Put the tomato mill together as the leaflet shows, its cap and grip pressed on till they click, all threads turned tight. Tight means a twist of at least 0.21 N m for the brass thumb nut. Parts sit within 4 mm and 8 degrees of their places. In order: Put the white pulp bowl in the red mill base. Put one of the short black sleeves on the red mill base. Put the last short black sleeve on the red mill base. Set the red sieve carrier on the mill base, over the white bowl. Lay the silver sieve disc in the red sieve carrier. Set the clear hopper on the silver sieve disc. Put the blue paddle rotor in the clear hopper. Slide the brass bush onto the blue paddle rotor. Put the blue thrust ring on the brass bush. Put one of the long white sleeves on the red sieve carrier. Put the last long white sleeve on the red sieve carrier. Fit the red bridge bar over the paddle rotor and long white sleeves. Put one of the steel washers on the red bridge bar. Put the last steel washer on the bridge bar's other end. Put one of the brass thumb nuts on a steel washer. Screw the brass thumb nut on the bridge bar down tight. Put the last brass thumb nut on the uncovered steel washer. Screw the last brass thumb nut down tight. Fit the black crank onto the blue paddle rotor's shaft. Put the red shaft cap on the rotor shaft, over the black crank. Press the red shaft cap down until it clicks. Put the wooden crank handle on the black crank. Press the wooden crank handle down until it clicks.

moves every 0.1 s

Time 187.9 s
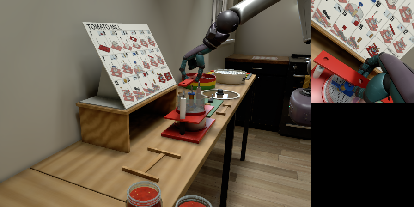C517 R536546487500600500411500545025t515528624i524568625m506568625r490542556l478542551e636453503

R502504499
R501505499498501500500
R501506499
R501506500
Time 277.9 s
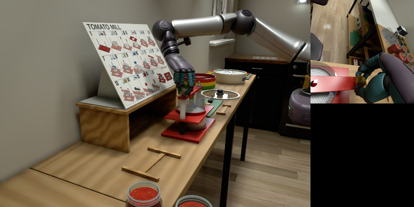C517 R525554466500600501550501413017t515529624i526561626m505563625r491540561l479540555e589494516

R501499500499561500500
R500499500499561501500r500500497l500500498
R500499500499562501500
R500499500499562501500
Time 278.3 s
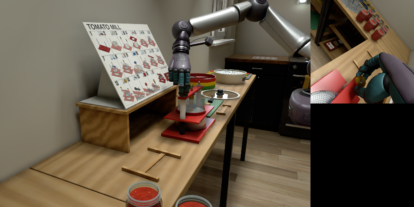C517 R526554466500600501480501402018t514529624i524561626m505562625r491540558l479540553e605481524

R500499500500561501500r499501499l500501499
R500499500500560501500
R500499500500555501500
R500499501500548501500m500484493r500501499l500501499
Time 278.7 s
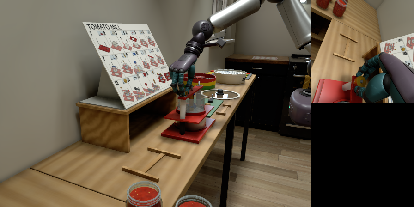C517 R525554466501600501422501437018t514529624i524561625m505562625r490541557l478541552e618463512

R500499501500543501500
R500499501500540501500
R500499501500538501500r500502499
R500499501500536501500
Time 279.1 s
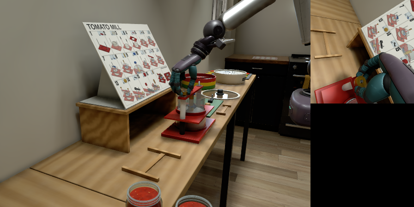C517 R525554466500600500402500479018t514529624i524561625m505562625r490542556l478542551e624454491

R500499502500536501500e507492445
R501499502500536500500
R501499502500537500500
R501499502501538500500
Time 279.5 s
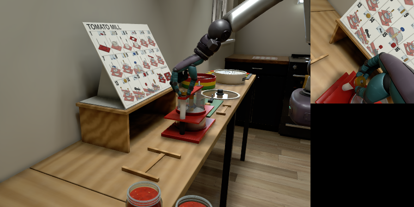C517 R525554466501600499402501521018t513529624i524560625m505563625r490543556l478542551e626452473

R501499502501539501500
R501499502501540501500
R501499502500541501500
R501499502500541500500
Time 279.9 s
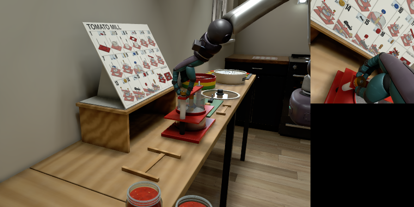C517 R525554466500600500422500563017t512529624i524560625m505563626r490543556l478542551e624455460

R501499502500540500500
R502499502500540500500t508533486
R502499502500540500500
R502499502500540500500
